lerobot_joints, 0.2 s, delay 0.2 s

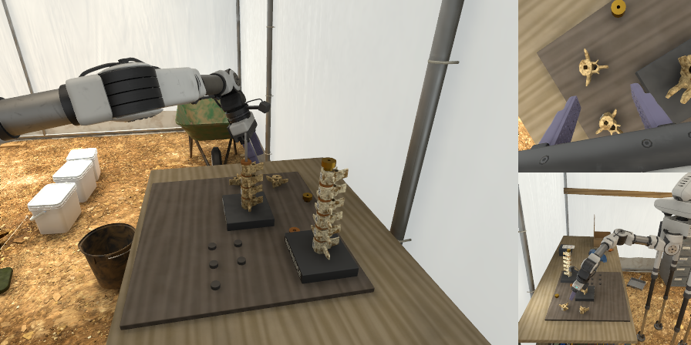R joints 39 101 -104 70 -98 79 88, 916 -121 120, 22 -32 -92, -82 -57 0, 67. Torso joints 679. Base. Camera 293 -732 502, 64 62 -45, 70 -72 0
{"j1.pos": 38.6, "j2.pos": 100.7, "j3.pos": -104.4, "j4.pos": 70.4, "j5.pos": -97.9, "j6.pos": 78.8, "j7.pos": 88.4, "grip.pos": 61, "t1.pos": 678.6, "forward.pos": 0.0, "left.pos": 0.0, "turn_left.pos": 0.0}

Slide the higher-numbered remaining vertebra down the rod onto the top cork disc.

{"j1.pos": 30.4, "j2.pos": 94.1, "j3.pos": -107.7, "j4.pos": 52.1, "j5.pos": -100.0, "j6.pos": 77.3, "j7.pos": 89.4, "grip.pos": 61, "t1.pos": 678.6, "forward.pos": 0.1, "left.pos": 0.1, "turn_left.pos": 0.0}
